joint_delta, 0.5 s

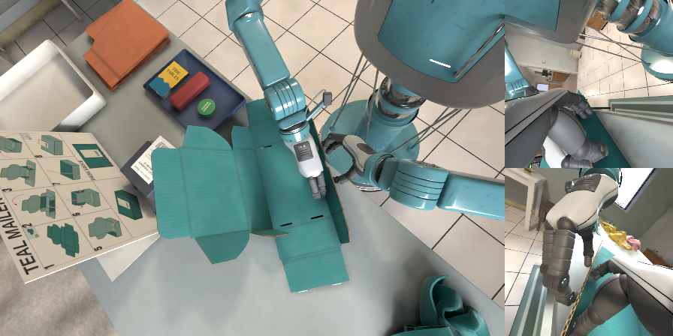R joints 66 29 -88 96 62 -40 17, 445 0 822, -14 13 -98, 56 83 3, 96, tips 13 -12 123, 20 106 124, 5 107 124. L joints 41 30 -51 106 75 -66 -89, 418 22 857, 43 -33 -84, 62 79 1, 61, tips 16 -9 124, 21 -85 125, 5 -86 125. Torso joints 309. Base. Camera 621 91 1463, -10 -32 -94, -71 69 -15

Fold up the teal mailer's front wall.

R517488467492620515360500t505499500i503500500m499499501 L446525503605374530675499t500500500m497503499 B500500500
